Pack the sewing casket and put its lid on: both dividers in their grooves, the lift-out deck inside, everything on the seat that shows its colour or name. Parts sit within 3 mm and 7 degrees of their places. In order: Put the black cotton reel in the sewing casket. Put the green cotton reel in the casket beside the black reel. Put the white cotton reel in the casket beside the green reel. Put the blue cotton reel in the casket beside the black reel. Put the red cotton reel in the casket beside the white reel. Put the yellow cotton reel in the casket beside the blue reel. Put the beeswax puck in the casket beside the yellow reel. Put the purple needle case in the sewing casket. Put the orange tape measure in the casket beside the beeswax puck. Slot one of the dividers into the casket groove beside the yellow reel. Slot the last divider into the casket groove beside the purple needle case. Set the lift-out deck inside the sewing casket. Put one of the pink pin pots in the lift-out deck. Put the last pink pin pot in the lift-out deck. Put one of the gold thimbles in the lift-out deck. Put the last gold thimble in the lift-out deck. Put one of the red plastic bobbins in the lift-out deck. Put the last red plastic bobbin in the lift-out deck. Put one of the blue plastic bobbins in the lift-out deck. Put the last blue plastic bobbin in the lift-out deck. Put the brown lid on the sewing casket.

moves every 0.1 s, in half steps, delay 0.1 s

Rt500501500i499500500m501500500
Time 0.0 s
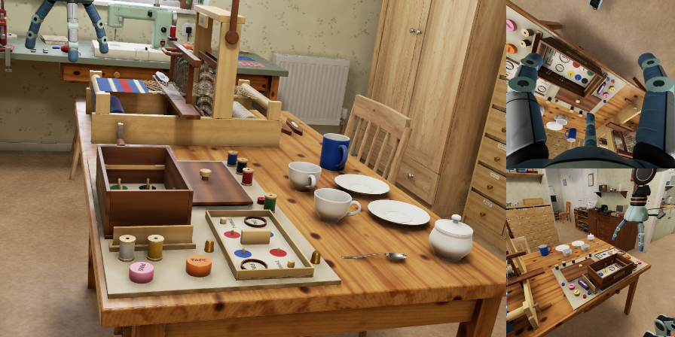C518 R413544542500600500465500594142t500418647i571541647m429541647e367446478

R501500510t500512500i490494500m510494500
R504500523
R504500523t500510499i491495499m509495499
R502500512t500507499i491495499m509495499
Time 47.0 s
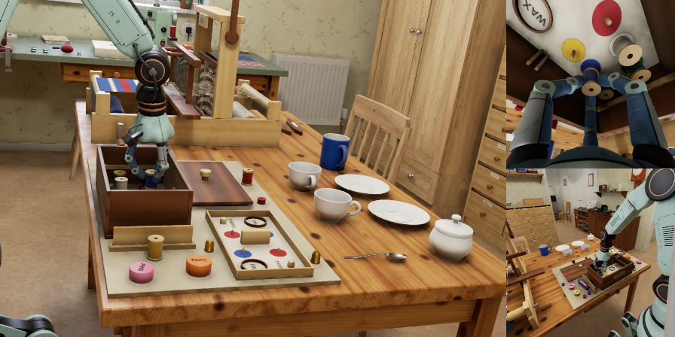C518 R455613563504599513440492580022t500481645i518510645m484509645e395490534

R500510500m523487486
R500510500
R500510500
R500510500
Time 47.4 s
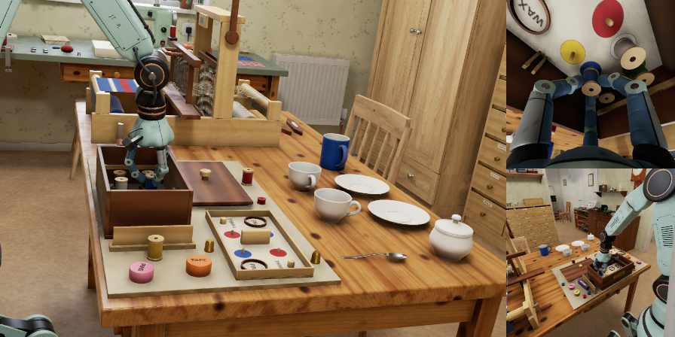C518 R455615563504599513440492580022t500481645i518510645m484509645e397490534

R500510500
R500508500
hold
hold
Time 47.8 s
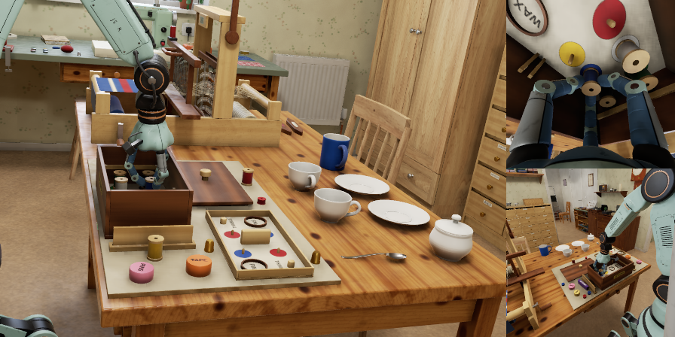C518 R455617563504599513440492580022t500481645i518510645m484509645e398491535

Rt500516492i480487488m517490491
R500502500500498497500t500506498i493495497m506496498
R499502498t500499500i501500500m499500500
R497502500500498494500t500497500i503501500m498502500
Rt500496500i504502500m497502500
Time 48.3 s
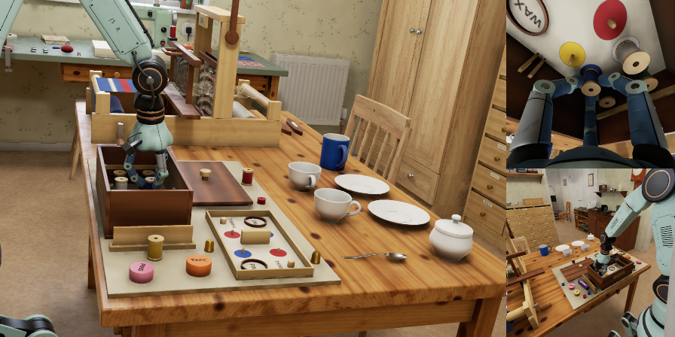C518 R455617563506599514439493579027t500479646i519511646m482510646e397490534

R500500500
Rt500498500m498501500
Rt500498500m497502500
Rt500497501i501501501m497502501
Ri501501501m497502501
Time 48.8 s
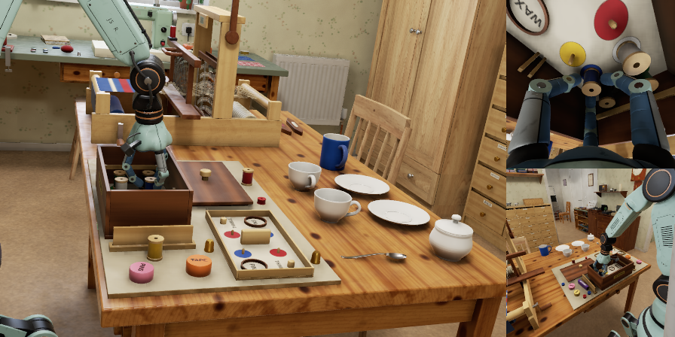C518 R455617563507599514439493579035t500474646i523513646m478513646e396490534

hold
R500494500t500499500i501500500
R500486500
R500474500
R500460500
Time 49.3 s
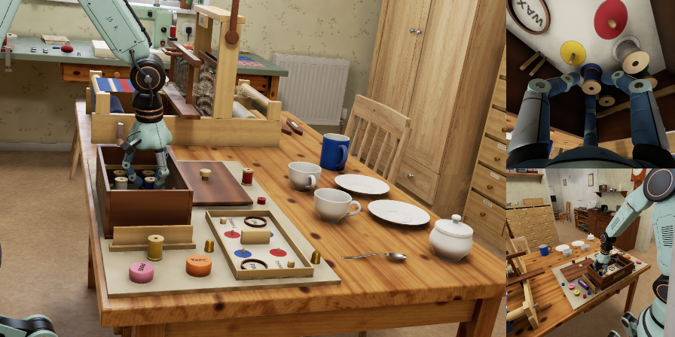C518 R455615563507599514439493579038t500473647i524513646m477514646e394489533

R503440503
R508424506
R526416518501508504500
R543422532502516509500
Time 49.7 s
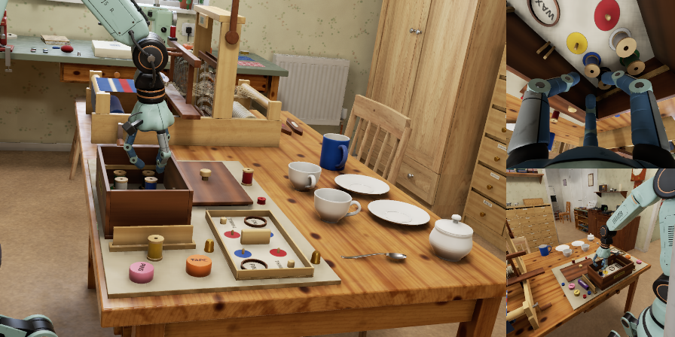C518 R456601564507599514439493579038t500473647i524513646m477514646e387487531

R562448545500524513500
R576472556500530516500
R583500561501534517500
R584520562501536517500
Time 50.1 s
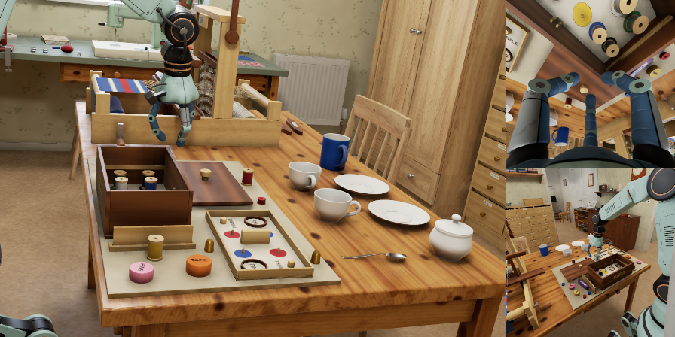C518 R470591574500599514457488589038t500473647i524513646m477514646e401492537

R582532559500536516500
R579538559500538516500
R578540557499538517500
R578542557497536515500
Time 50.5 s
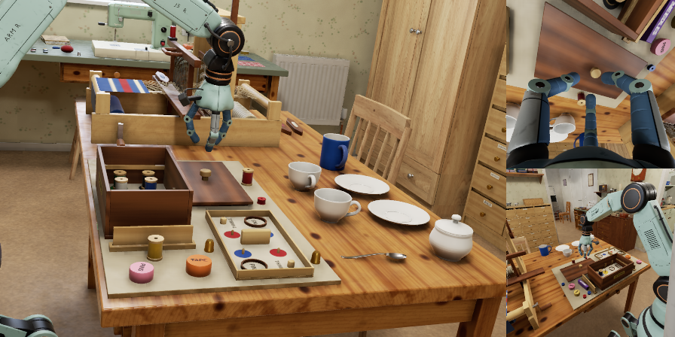C518 R487598587490599514485484598038t500473647i524513646m477514646e422507546

R580542558497532515500
R578540557498530513500
R564536548498524510500
R551530538500516506500
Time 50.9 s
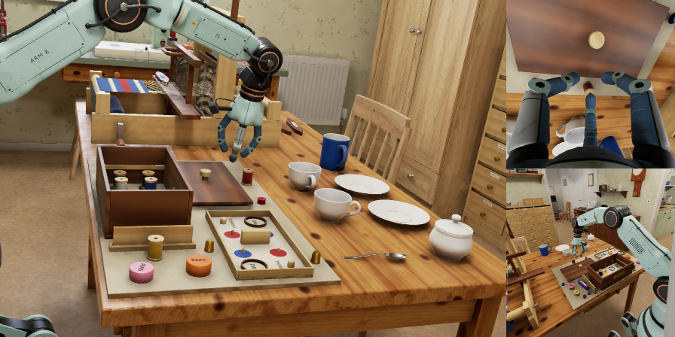C518 R504607599482597514510487599038t500473647i524513646m477514646e439530555

R536524527500508503500
R523516517
R512510508
R505504503
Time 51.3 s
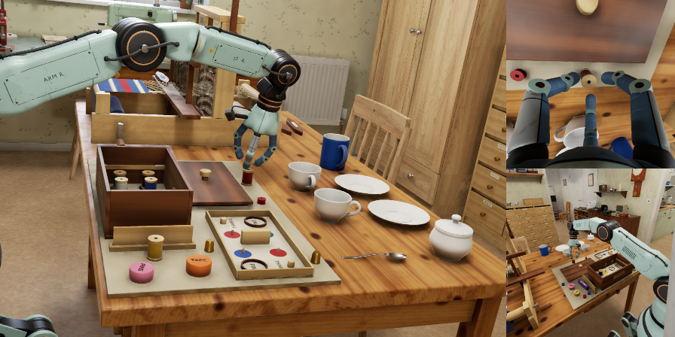C518 R510612604480597514515489598038t500473647i524513646m477514646e445543558

R503502500502500499500
hold
hold
hold
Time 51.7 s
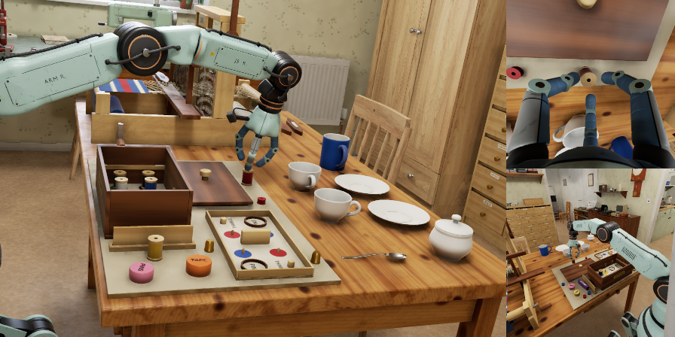C518 R511612604481597515515488598038t500473647i524513646m477514646e445543558

R501508502
R500516503
R498524501
R500524500
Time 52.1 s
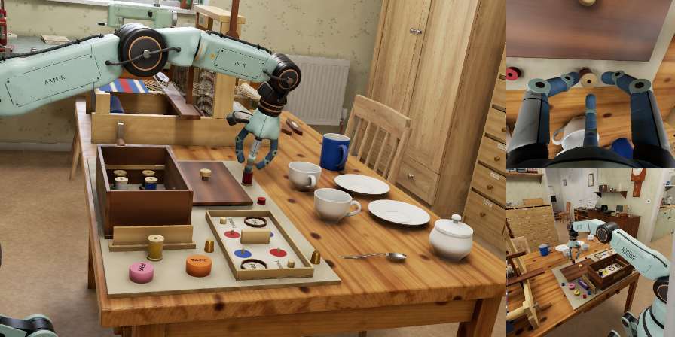C518 R511615605481597515515488598038t500473647i524513646m477514646e445544558

R500522500
R500516500t500505500i496498500m504497500
R500510500
Rt500505500m504497500
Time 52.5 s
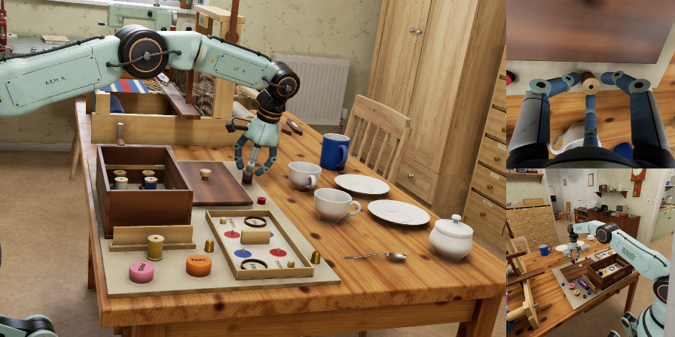C518 R511619605481597515515488598032t500476647i521512646m479512647e445544558

Rt500505500i496498500m504498500
Ri496498500
Rt500505498i494496498m507496497
Rt500514493i482489490m518489490
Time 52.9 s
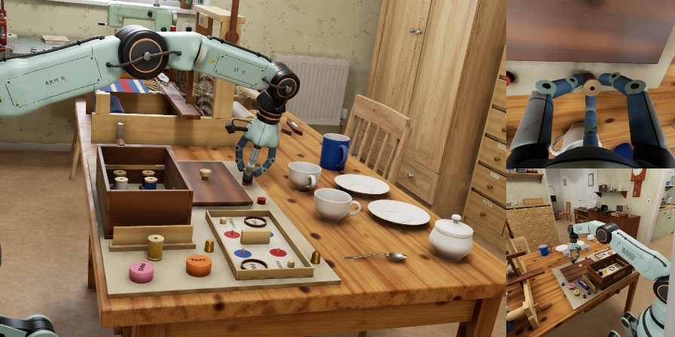C518 R511619605481597515515488598026t500480647i519511647m482510647e445544558

Rt500520489i476486484m525486484
Rt500516492i480488488m520488488
Rt500515493i482489490m519489489
hold
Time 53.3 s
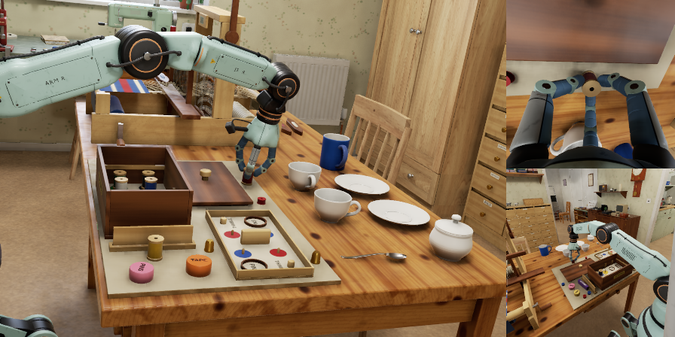C518 R511619605481597515515488598023t500481646i517510645m483509646e445545558

R500496500i483489490m519490489
R499478498
R493454495
R480430483
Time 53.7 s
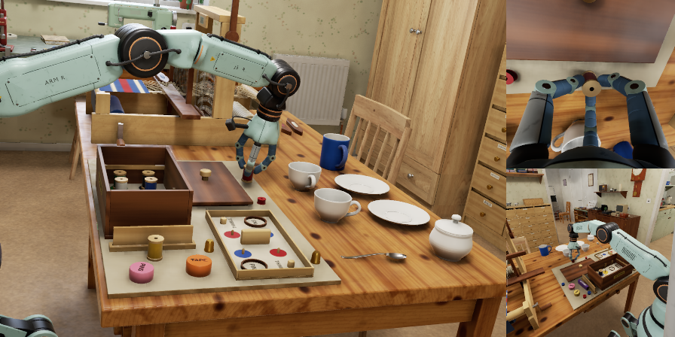C518 R510614604481597515515488598023t500481646i518510645m483509646e444542557

R464416470499500498500
R447422456499498498500
R432438445499498498500
R424454436499498498500
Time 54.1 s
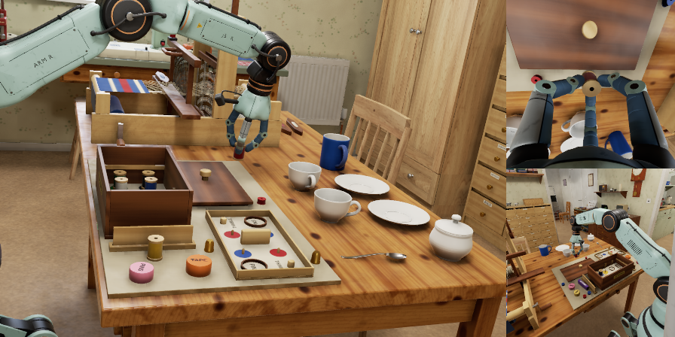C518 R500598595483597515514488598023t500481646i518510645m483509646e433520551

R422466433497496500500
R418478431496496498500
R416486429496496498500
R416492429496496498500
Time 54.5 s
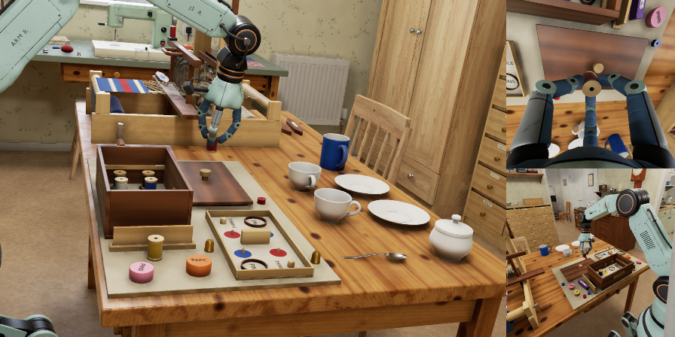C518 R482593581485598513512489599023t500481646i518510645m483509646e416501542

R418496428496496498500
R416498429497496500500
R415498428497496500500
R418504428496496498500
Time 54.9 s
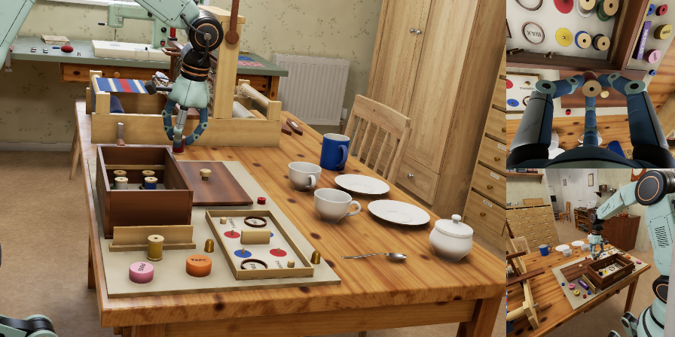C518 R464592565486598511509490599023t500481646i518510645m483509646e399491534

R419514430496496498500
R420530434
R429546442497498500500
R451556458497498500500
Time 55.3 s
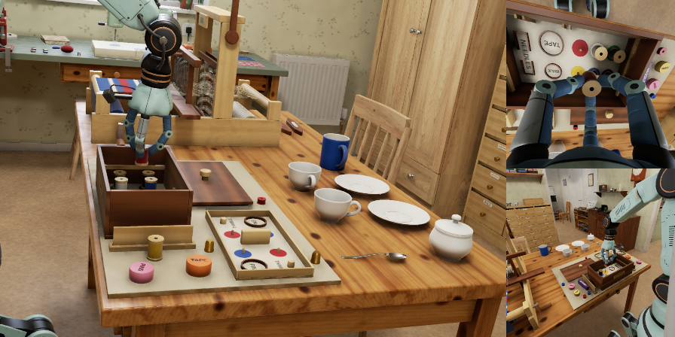C518 R447598551487599509507491599023t500481646i518510645m483509646e385487530

R471558475
R487548488
R496534495
R499518498
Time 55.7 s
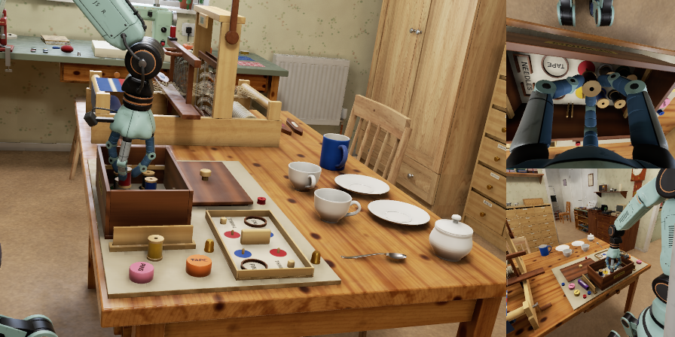C518 R443609547487599509506492599023t500481646i518510645m483509646e388487530

R500508500t500514493i484489491m518489490
hold
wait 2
R500502500
R500506500500498503500
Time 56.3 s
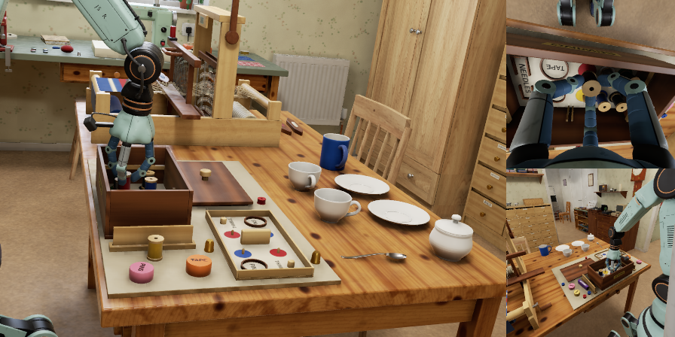C518 R443610547487599508506492600023t500481646i518510645m483509646e389488530

R500510500
R501510502498500501500t500515492i483489490m518489489
R500510500
R500510500
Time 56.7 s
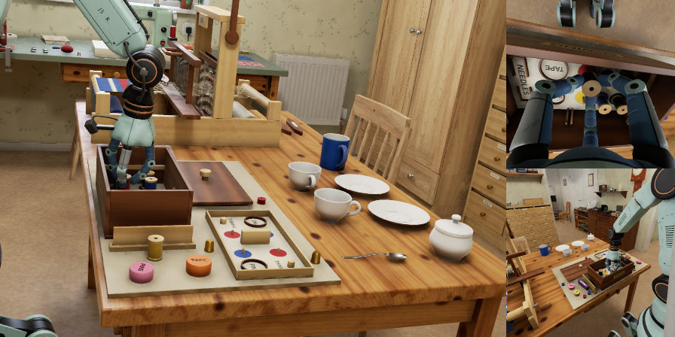C518 R443612548486599508506493600023t500481646i518510645m483509646e391488531

R500510500t500517491i481488489m520488487
R500510500t500518491i480487488m521487486
R500510500i479487488m522487486
R500510500t500519490i478487487
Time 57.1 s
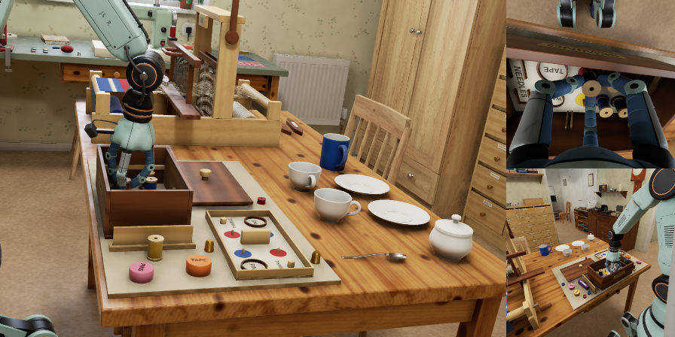C518 R443614547486599508506493600023t500481646i518510645m484509645e393489531

R500510500
R500512500
R500512500
R500510500
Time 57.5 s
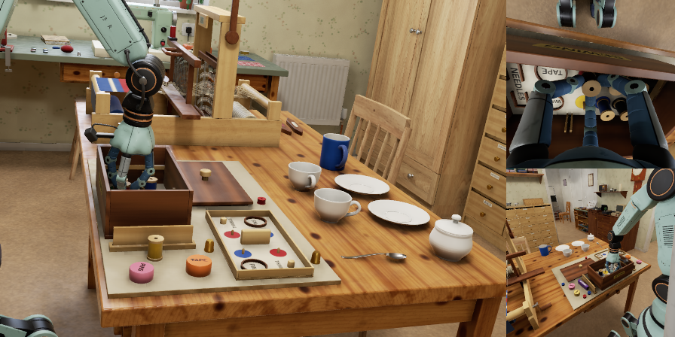C518 R443616548486599508506493600022t500481646i518510645m484509645e395489532

R500506500
R500504500
hold
hold
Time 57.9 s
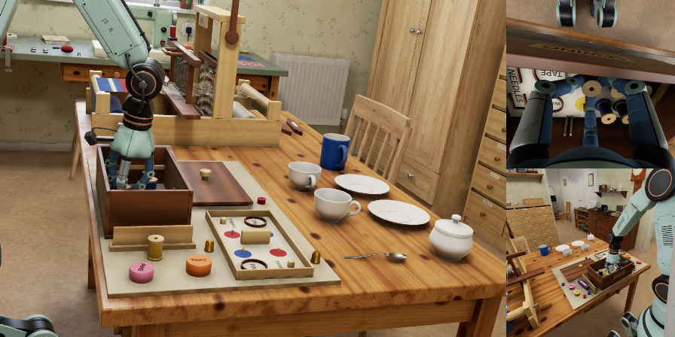C518 R443617548486599508506493600023t500481646i518510645m484509646e396490532

R500500500
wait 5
Rt500510496i489493495m512493494
Rt500500499i499500500m501500500
Rt500498500i502501500m498501500
Rt500496500i503502500m497502500
hold
hold
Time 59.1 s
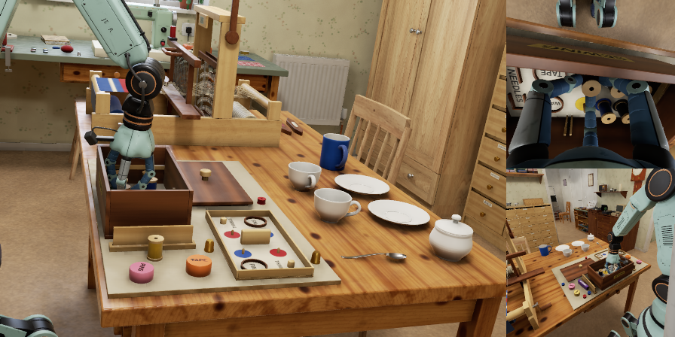C518 R443617548486599508506493600030t500476646i521512646m480511646e396490532

Rt500499500m498502500
Rt500498500i501501500m497502500
Ri501501501
Ri501501501m498501501
Rt500499501
Ri501500500
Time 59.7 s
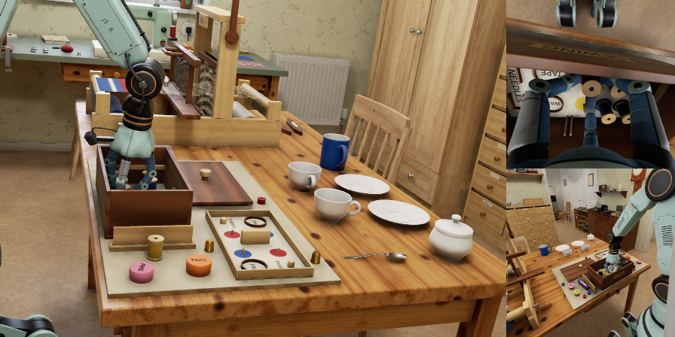C518 R443617548486599508506493600037t500474647i523513646m477513647e396490532

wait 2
R500494500t500499500
R500486500
R500472500
R500458497
R504442489
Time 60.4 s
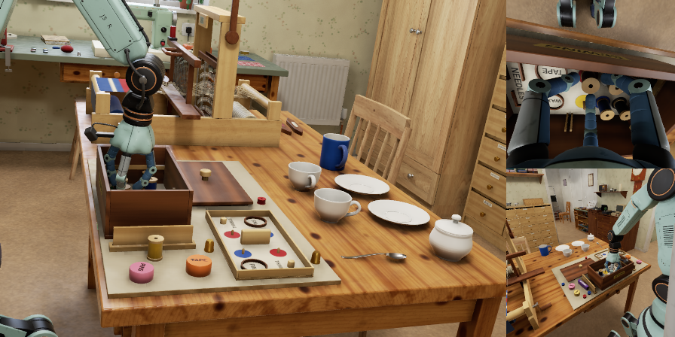C518 R443613547486599508506493600037t500473647i523513646m477513647e391488531

R512432474502498499500
R523436449505494496500
R534446426508490491500
R541466413508488488500
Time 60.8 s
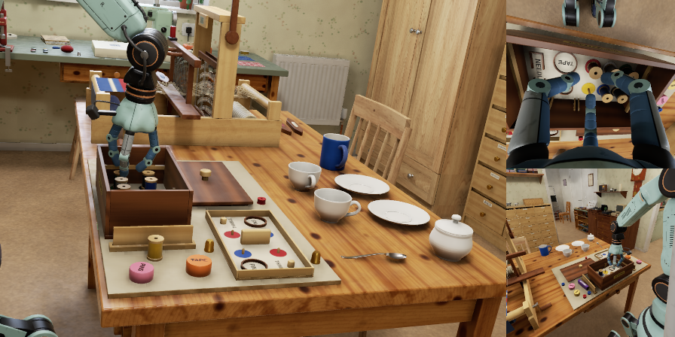C518 R446599539488599510503490599037t500473647i523513646m477513647e383486529

R543482406508488488500
R545490404508488485500
R545496401507486484500
R545504401505486485500
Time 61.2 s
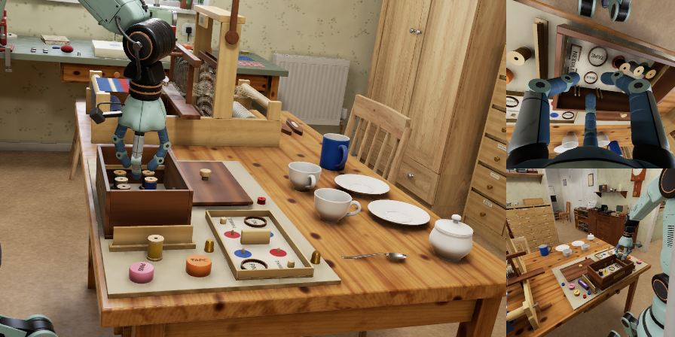C518 R456595519497599517492483598037t500473647i523513646m477513647e387487528

R546512403507486486500
R541530410507488486500
R538546418504490486500
R528556440502494490500
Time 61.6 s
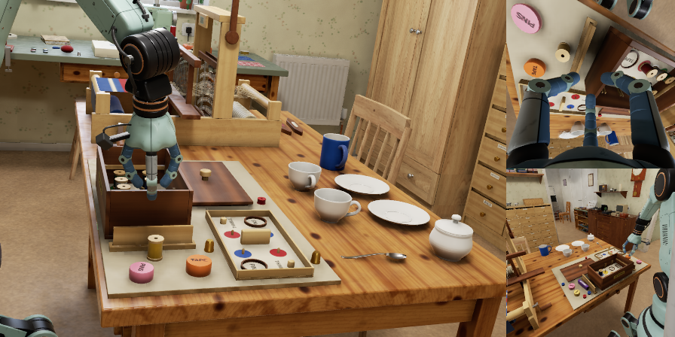C518 R465599499505597523481479596037t500473647i523513646m477513647e401491521

R516558466
R507548486
R502534496
R500518500
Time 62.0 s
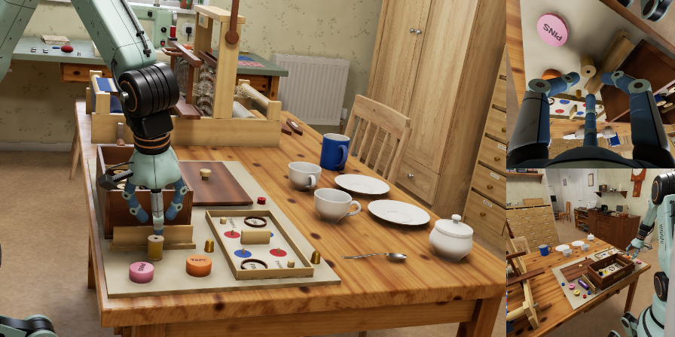C518 R468610493508597524478478595037t500473647i523513646m477513647e408494516

R500510500
hold
hold
hold
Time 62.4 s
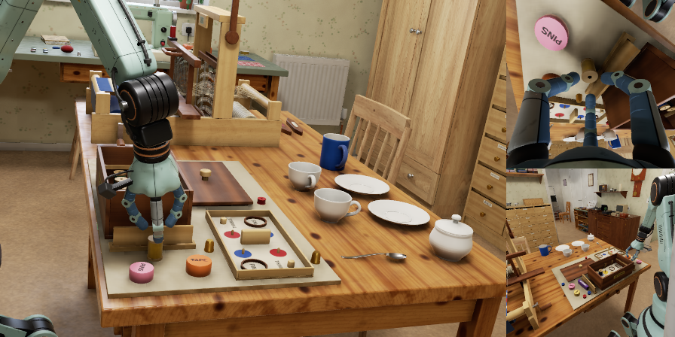C518 R468612492508597523478479595037t500473647i523513646m477513647e409495515

R501508502
R500518503498500501500
R500526503
R500528500
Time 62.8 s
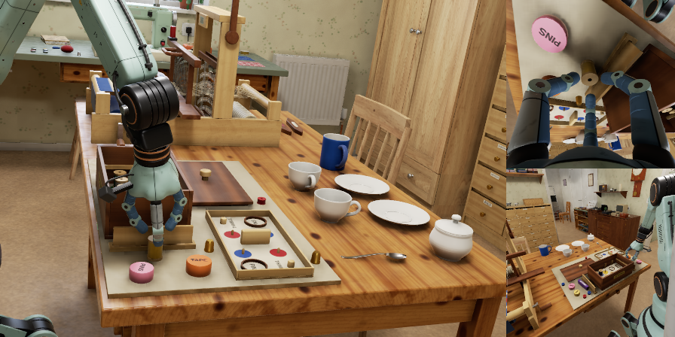C518 R468615493507597523479479595037t500473647i523513646m477513647e410496515

R502524499
R500518500t500506500i496498500m505497500
R498512501
R500506500t500506500i496498500m505497500
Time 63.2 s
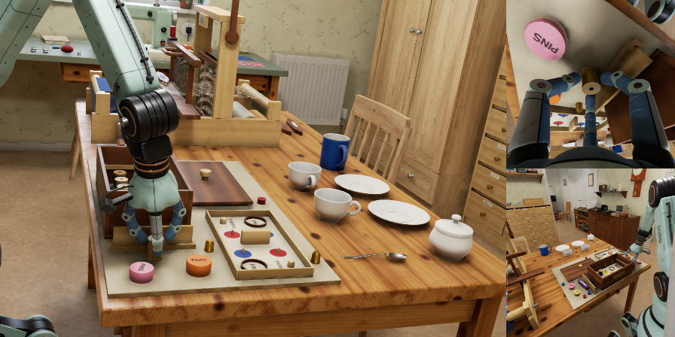C518 R468619493507597523479479595030t500477647i521512647m480511647e413497514

Rt500504500i496498500m503498500
Rt500507497i492495497m508495496
Rt500513493i483490491m517490490
Rt500516492i480488489m520489488
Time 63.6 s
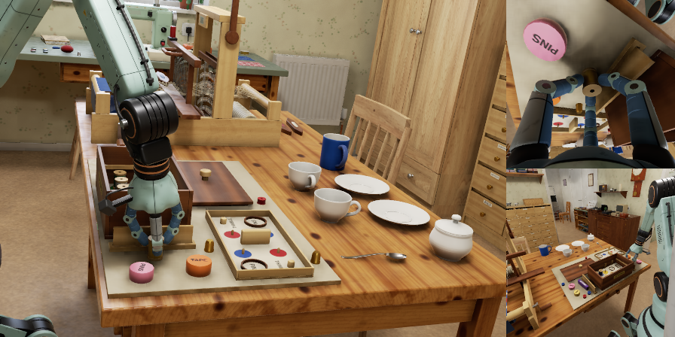C518 R468620493507597523479479595024t500480646i518511646m483510646e413497514

Rt500513494i482490490m517491491
Rt500514493i480489489m518490490
Rt500515493i480489488m519489489
hold
R500496500i479489488
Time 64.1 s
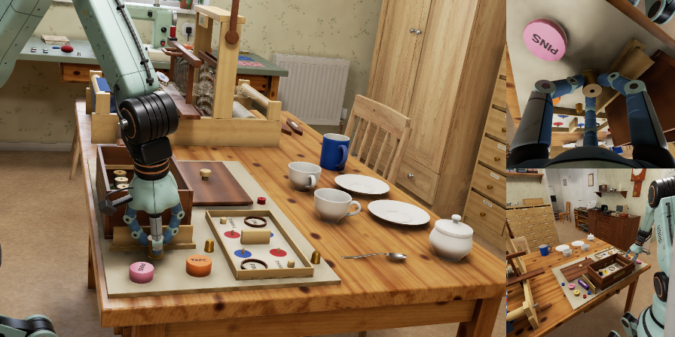C518 R468620493507597523479479595023t500481646i518510646m484509645e413497514

R498478501
R500454503
R498424510500498500500
R497404521500494500500
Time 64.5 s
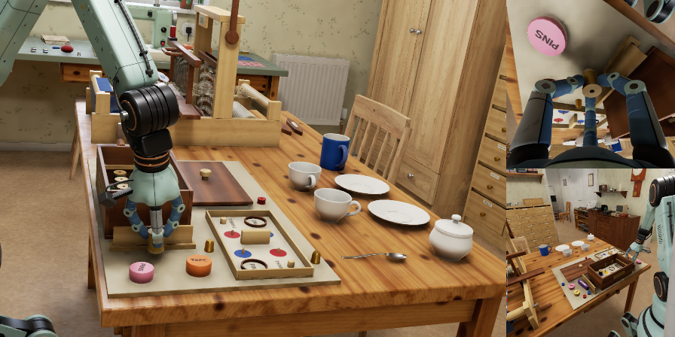C518 R468613493507597523479479595023t500481646i518510646m483509645e407494517

R492404541498486501500
R490416559496480501500
R486442580496476501500
R482470596497474500500
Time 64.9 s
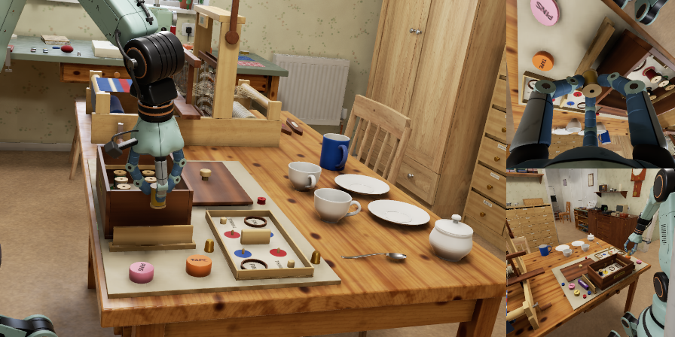C518 R466593503505598521468482593023t500481646i518510646m483509645e394489525

R483496604497474500500
R483514606497474500500
R483526606497472500500m520490489
R482532602497474500500
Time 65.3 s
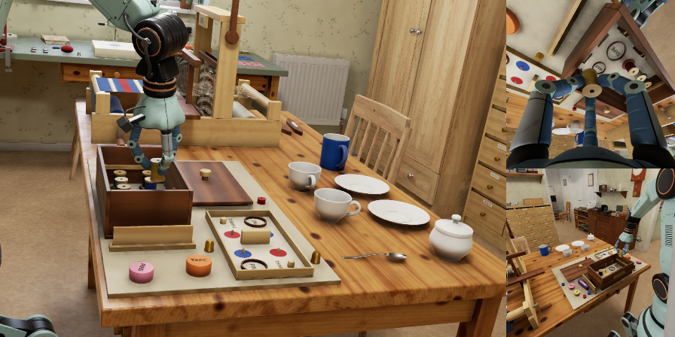C518 R463593526501598518450485585023t500481646i518510646m483509645e388487529

R483536601498476501500
R484542595498478501500
R488548576498484501500
R492548552500490500500
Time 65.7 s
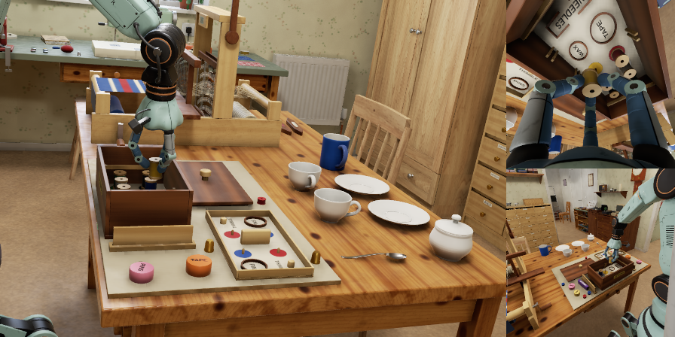C518 R459601547498599515436487576023t500481646i518510646m483509645e391488530

R495542528
R498530513503498500500
R501518504
R501510502
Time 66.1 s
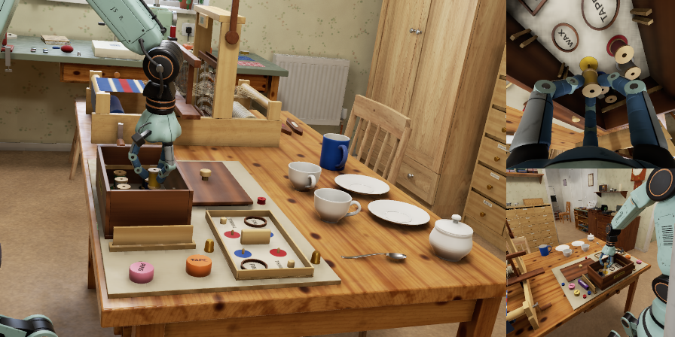C518 R458609552497599515433486573023t500481646i518510646m483509645e396490532

hold
hold
hold
R500502500
R500506500501498504500
